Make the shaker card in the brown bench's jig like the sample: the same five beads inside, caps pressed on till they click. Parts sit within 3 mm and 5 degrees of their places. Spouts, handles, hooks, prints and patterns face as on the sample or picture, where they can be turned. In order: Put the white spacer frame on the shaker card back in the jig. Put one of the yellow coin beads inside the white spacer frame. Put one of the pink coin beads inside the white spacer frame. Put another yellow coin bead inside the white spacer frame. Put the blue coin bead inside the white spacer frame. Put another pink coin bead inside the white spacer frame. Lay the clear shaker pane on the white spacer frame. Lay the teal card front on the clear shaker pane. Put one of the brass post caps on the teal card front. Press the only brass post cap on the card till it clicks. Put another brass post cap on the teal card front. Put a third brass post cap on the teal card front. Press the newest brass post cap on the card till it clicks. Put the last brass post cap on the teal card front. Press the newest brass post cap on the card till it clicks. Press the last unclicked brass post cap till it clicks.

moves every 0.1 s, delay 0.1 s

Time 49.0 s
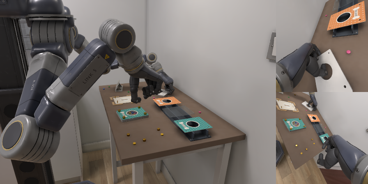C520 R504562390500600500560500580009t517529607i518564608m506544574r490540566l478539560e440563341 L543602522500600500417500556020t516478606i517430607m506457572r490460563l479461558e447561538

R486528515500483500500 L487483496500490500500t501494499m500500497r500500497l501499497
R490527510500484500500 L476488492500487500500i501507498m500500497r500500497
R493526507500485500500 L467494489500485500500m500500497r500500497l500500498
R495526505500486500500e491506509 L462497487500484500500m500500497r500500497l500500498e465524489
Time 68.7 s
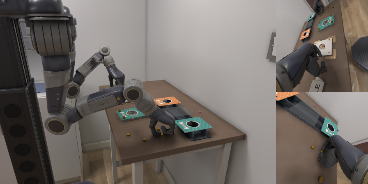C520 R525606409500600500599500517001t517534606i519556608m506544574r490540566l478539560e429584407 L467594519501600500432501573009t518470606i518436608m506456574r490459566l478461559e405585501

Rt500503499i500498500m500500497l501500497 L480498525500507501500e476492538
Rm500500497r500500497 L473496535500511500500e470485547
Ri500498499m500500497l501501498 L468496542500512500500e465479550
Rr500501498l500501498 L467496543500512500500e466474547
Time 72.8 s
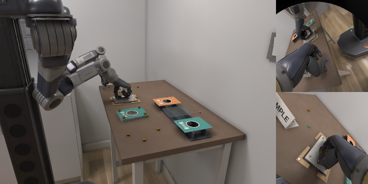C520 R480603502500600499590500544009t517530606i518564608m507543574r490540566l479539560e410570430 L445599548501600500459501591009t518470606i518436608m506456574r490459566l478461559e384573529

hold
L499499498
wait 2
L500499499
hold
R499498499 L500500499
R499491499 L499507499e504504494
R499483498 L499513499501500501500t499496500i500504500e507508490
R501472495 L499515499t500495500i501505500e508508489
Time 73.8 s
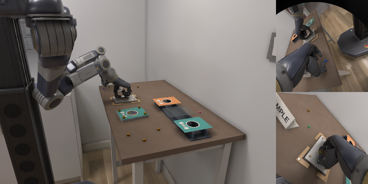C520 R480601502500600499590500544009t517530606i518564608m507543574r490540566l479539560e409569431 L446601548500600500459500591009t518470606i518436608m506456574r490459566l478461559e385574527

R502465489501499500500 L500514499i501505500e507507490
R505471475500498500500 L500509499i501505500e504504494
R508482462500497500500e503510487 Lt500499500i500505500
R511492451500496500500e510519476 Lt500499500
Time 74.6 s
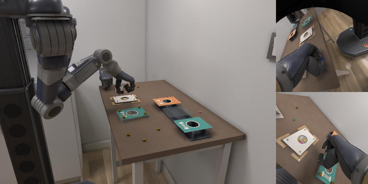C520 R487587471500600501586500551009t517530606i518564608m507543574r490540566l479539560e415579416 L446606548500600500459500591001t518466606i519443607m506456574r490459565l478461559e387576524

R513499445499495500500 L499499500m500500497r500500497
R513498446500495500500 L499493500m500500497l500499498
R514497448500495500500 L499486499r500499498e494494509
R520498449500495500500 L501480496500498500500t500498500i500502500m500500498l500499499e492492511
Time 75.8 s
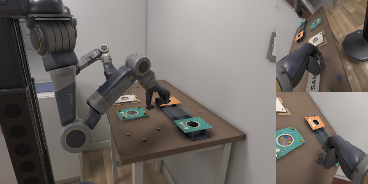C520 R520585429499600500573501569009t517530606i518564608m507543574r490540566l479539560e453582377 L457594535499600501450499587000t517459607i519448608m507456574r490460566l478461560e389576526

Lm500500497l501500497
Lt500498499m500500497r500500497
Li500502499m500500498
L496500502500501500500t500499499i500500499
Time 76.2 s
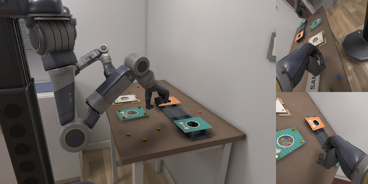C520 R519585429500600500573500568009t517530606i518564608m507543574r490540566l479539560e452582378 L457594535499600500450499587000t518461606i520449608m507456571r490460563l479461557e389576526

L491500507500502500500t500504501i499494500m500500501r500500502l500500501
L485501515500503500500t500509501i498488500m499500502l500500502
L479502521500505500500t500509500i498488500r500499503
L478503523500505499500i499492500m500500502r500500502l500500502
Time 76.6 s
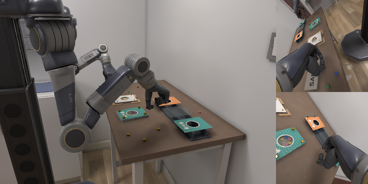C520 R519585429500600500573500568009t517530606i518564608m507543574r490540566l479539560e452582378 L452595540499600500453500588002t518466607i518441608m506456572r490460564l479461558e387575527

L480504521500504500500m500500502r500500502e488490509
L487507514500503500500
L494510506500502500500
L499508501
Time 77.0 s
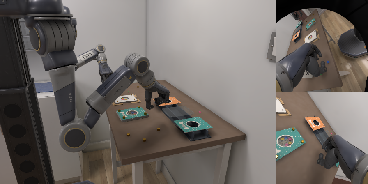C520 R519585429500600500573500568009t517530606i518564608m507543574r490540566l479539560e452582378 L445597548500600500459500591009t518470606i518436608m506456574r490460566l479461559e383572529

hold
hold
L499500499500501500500
hold
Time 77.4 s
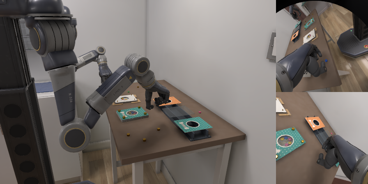C520 R519585429500600500573500568009t517530606i518564608m507543574r490540566l479539560e452582378 L445599548500600500459500591009t518470606i518436608m506456574r490460566l479461559e384572529

hold
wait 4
L499499499
L498498498500505500500
L497497498501510500500e497493511
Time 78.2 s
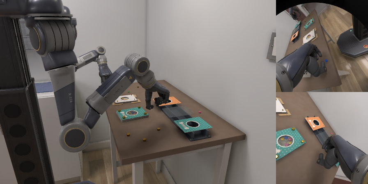C520 R519585429500600500573500568009t517530606i518564608m507543574r490540566l479539560e452582378 L445599548500600500462500593009t518470606i518436608m506456574r490460566l479461559e384572530

L497498498501513500500e494488516
L497498499500514499500e495487517
L498500499500512499500
L498502498500509500500e499493509
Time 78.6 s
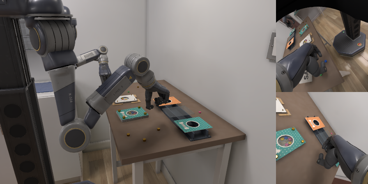C520 R519585429500600500573500568009t517530606i518564608m507543574r490540566l479539560e452582378 L444598548500600500481500598009t518470606i518436608m506456574r490460566l479461559e382567536

L499501498500505500500
hold
hold
L499499500500500500500
hold
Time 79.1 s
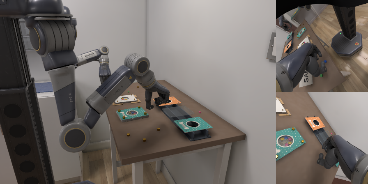C520 R519585429500600500573500568009t517530606i518564608m507543574r490540566l479539560e452582378 L444599548500600500485500599009t518470606i518436608m506456574r490460566l479461559e382566537

hold
L499500499
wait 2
R506500502500499500500 L500506499e497496503
R514501506 L501514500500501500500t500496500i500504500e494493506
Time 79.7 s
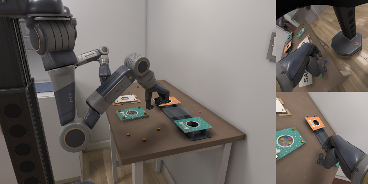C520 R520585429500600500573500569009t517530606i518564608m507543574r490540566l479539560e454582377 L444599548500600500486500599009t518470606i518436608m506456574r490460566l479461559e381565538

R524503512500498500500 L500516500i501505500e494491507
R534504516 L500514499t500496500e494492506
R541505520501498500500 L500508499t500497500i501505500e496495503
R545505522501498500500 Li500505500
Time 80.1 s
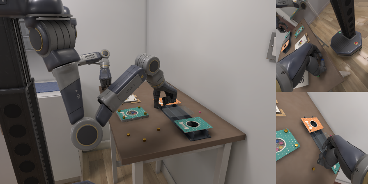C520 R532586435499600499571501570009t517530606i518564608m507543574r490540566l479539560e469576373 L444606548500600500486500599003t518466606i519441607m506456574r490460566l479461560e378562540

R547505522500497499500
R547505523501497499500 Lt500501500i499500500
R547505523501498499500 Lt500500499i500501499m500500499r500500499l500500499
R546505523501498499500 Lm500500497r500500497l500500498
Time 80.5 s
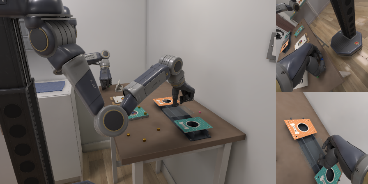C520 R553589445499600500568501573009t517530606i518564608m507543574r490540566l479539560e487566378 L445605548500600500486500599001t518466606i518443608m506456574r490460566l479461559e378562540

R546505522500498499500 L499501500t500499499i500502499l501500497
R544506520500498499500e529472523 L499499500i500502500m500500497r500500497
R535510516501498498500 L499494500m500500497r500500497l501499498e497493506
R524515511 L499487499500499500500t500499500r500499498e494486511
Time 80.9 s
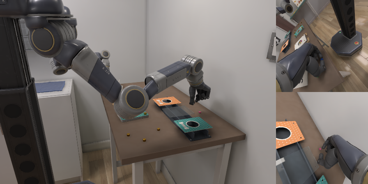C520 R573592455499600500565501576009t517530606i518564608m507543574r490540566l479539560e499555388 L445605548500600500486500599001t518465606i519443607m506456570r490460563l479461557e378561541

R512517505500499499500 L500480496500496500500t500498500i500503499l500499499e492483512
R504516500 L504477493500494500500e493483511
R500510499 L512481485500492500500l500500499e495484512
L520488477500490500500t500497499e500491508
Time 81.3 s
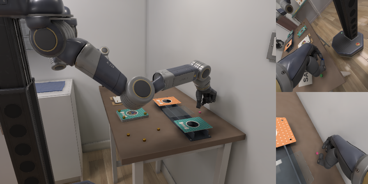C520 R578599457500600500564501577009t517530606i518564608m507543574r490540566l479539560e500554391 L446597546500600500480500598000t517466606i519444608m506456569r490459561l479460555e374554546

L527494469500489500500r500500499e508504502
L532498463500488500500e514513498
L534500460500488499500e517516497
L534500460500488499500
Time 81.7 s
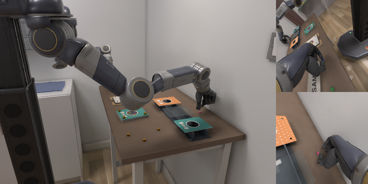C520 R578599457500600500564500577009t517530606i518564608m507543574r490540566l479539560e500554391 L459595532499600500463499593000t517465607i519444608m506456568r490459561l479460555e380557546

L533500461500487499500
L533500461500487499500
L533500462500488500500
L530501465500489500500
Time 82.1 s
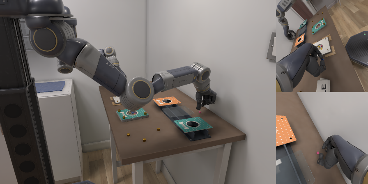C520 R578599457500600500564500577009t517530606i518564608m507543574r490540566l479539560e500554391 L474595515500600500446499584000t517465607i519444608m506456568r490459561l479460555e391564545

L523507473500491499500
L515514482500492499500
R498499499 L507516491500494499500
L501515497t500498499
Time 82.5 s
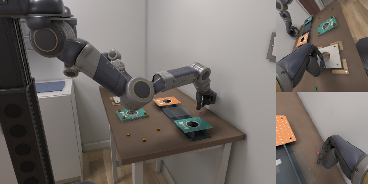C520 R578599457500600500564500577009t517530606i518564608m507543574r490540566l479539560e500554391 L483600504499600500436499577000t517465607i519444608m506456568r490459561l479460555e396568542

L499509500500499500500t500499500i500501500
Lt500501500i500499500
Lt500502500i500498500
Lt500504501i499496500
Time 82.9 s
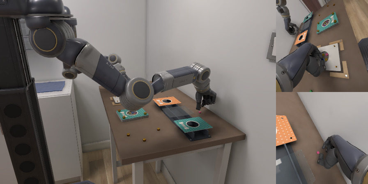C520 R578599457500600500564500577009t517530606i518564608m507543574r490540566l479539560e500554391 L483603504499600500434500575001t517466607i519444608m506456569r490459561l479460555e395569541

Lt500505501i499492500m500500502r500500502l500500502
Lt500503500m500501503r500501503
Lm500501504r500501504l500500503
hold
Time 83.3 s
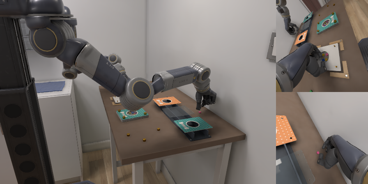C520 R578599457500600500564500577009t517530606i518564608m507543574r490540566l479539560e500554391 L483603504500600500434500575008t517470607i518436608m506457571r491460563l479460556e395569541

Lm500500502l500500502
Lm500499502r499500502
hold
Ll500501501
R499500500 L499498499
R498506500 L499493499
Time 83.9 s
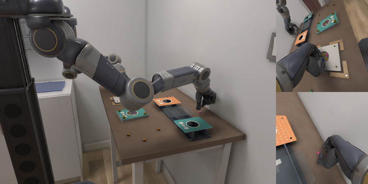C520 R578599457500600500564500577009t517530606i518564608m507543574r490540566l479539560e500554391 L483603504499600500434499576009t517470607i518436608m506456574r490460566l478460559e395569541

R497512501t500504500i500496500 L499485500
R498515500t500505500i500495500 L499474504500498499500e506492512
R499514500 L500466510500495500500e506489515
R499508500i500495500 L501469524500494500500
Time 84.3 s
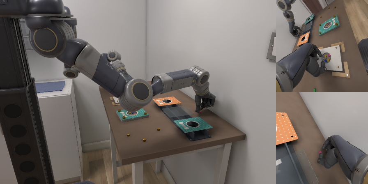C520 R577605457500600500564500577003t517533606i518561608m507543574r490540566l479539560e499556392 L483594506500600500433500574009t517470607i518436608m506456574r490460566l478461559e397566545

R499502499i500495500 L501476537500493500500
Rt500501500 L501483546500491500500
Rt500499500i500499500 L502487550500490500500
Rt500500499i500499499m500500499r500500499l500500499 L502489551500491500500
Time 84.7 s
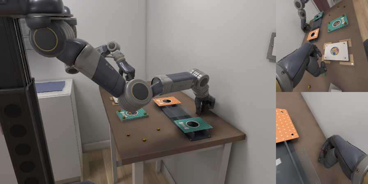C520 R577606458500600500564500577000t517535606i518557608m507543574r490540566l479539560e498556392 L484585523500600500424500565009t517470607i518436608m506456574r490460566l478461559e395561549

Rm500500497r500500497l500500498 L502490550500491500500e497487511
Rt501502499i501497499l500500497 L501490546500491500500e498487511
R499499499i500498500m500500497r500500497 L501491541500492500500e500489510
R499493499m500500497r500501498l500501498 L501493530501493500500
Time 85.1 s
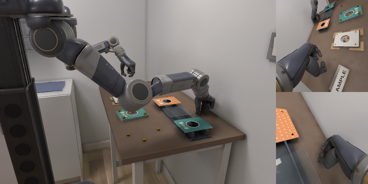C520 R577606458500600500564500577001t518534606i519556607m507544571r490540563l479539557e498556392 L486580544500600499416500554009t517470607i518436608m506456574r490460566l478461559e394556553

R498485500r500501498 L501495519501494499500
R496478501t500503499i501498499l500501499 L500497508
R491477503m500500499
R479481508
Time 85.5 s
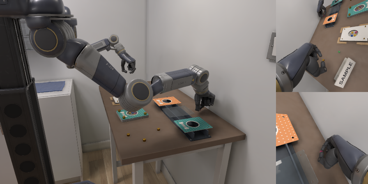C520 R576599458500600500564500576000t518535606i519556608m507544569r490541561l478540556e499555391 L486579552501600500413501549009t517470607i518436608m506456574r490460566l478461559e394555554

R467487514i500497499 L499500499
R458492519l501500499
R453494522e487514497
R451496523
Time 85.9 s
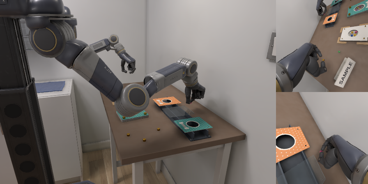C520 R561594465500600500565500576000t518535606i519556608m507544568r490541561l479540555e494562389 L486579552501600500413501549009t517470607i518436608m506456574r490460566l478461559e394556554

R451496522
R450496523501499501500
R450496523
R451496522
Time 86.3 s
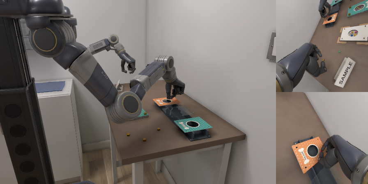C520 R540592476500600501564499577000t518535606i519556608m507544568r490541561l479540555e488567391 L486579552501600500413501549009t517470607i518436608m506456574r490460566l478461559e394556554

R451496522
R451496522e496504513
R451496522e498502514
R451496522
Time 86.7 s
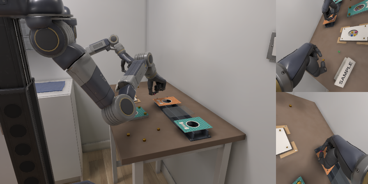C520 R519591486500600501564499577000t518535606i519556608m507544568r490541561l479540555e485570396 L486579552501600500413501549009t517470607i518436608m506456574r490460566l478461559e394556554

R451496522
R451497522
R453499521
R462506517
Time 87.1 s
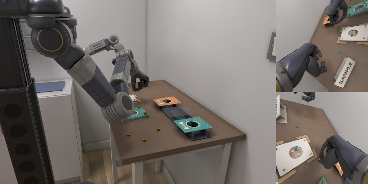C520 R497589497500600501564499577000t518535606i519556608m507544568r490541561l479540555e483571406 L486579552501600500413501549009t517470607i518436608m506456574r490460566l478461559e394556554

R472514512
R483522507
R492525503e493505496
R497523500
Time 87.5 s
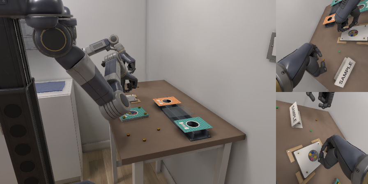C520 R487597502500600500564500577000t518535606i519556608m507544568r490541561l479540555e479573408 L486579552501600500413501549009t517470607i518436608m506456574r490460566l478461559e394556554

R499518499500500500500t500501500
R499509498i500499500
R499502499t500499500i500501500
Rt500498500i500503500
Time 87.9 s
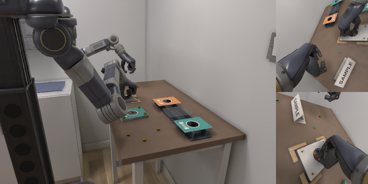C520 R486603502500600500564500577000t518535606i519555609m507544568r490541561l479540555e477574406 L486579552501600500413501549009t517470607i518436608m506456574r490460566l478461559e394556554

R500499499t500496500i500504500
Rt500494501i499508500m500500501r500500501l500500501
Rt500497500m500500503r500500502l500500502
Rm500500504l500499503
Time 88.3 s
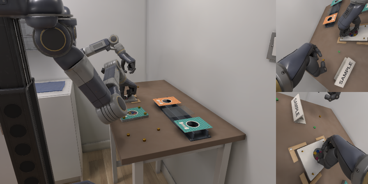C520 R486603502500600500564500577007t518530607i518562608m507544569r490541561l479540555e477574406 L486579552501600500413501549009t517470607i518436608m506456574r490460566l478461559e394556554

Rm500500504r500500502
Rr500500502l500499502
Rm499500502r500500502l500500502
Ri500500499r500500502
hold
